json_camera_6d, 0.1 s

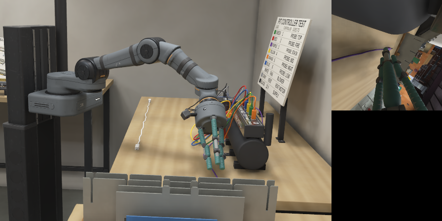R 150 158 1240, 4 82 -57, 90 -28 -34, 28. Base. Camera 1347, 3 -97 -23
{"arm": {"position": [0.150, 0.158, 1.240], "rotation": [0.443, 0.497, 0.746, 0.895, -0.284, -0.343], "gripper": 0.028}, "base": [0.000, 0.000, 0.000]}

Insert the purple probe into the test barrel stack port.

{"arm": {"position": [0.150, 0.160, 1.229], "rotation": [0.443, 0.496, 0.747, 0.896, -0.284, -0.343], "gripper": 0.031}, "base": [0.000, 0.000, 0.000]}
